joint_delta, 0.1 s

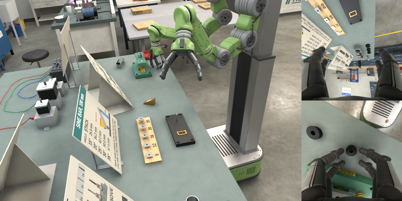R joints 9 -27 68 67 127 139 8, 441 -258 18, 0 0 -100, -34 94 0, 36, tips 19 -26 147, 18 26 146, -18 26 147, -18 -26 147. L joints 14 10 50 88 86 151 53, 535 435 285, 30 57 -77, -88 47 0, 126, tips 18 74 147, 18 -74 147, -18 -74 147, -18 74 147. Torso joints 755. Base. Camera 851 1256 737, -18 -82 -54, -96 27 -8

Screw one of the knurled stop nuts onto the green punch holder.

R501500493504505492504501t500500500i500500500m500500500r500500500
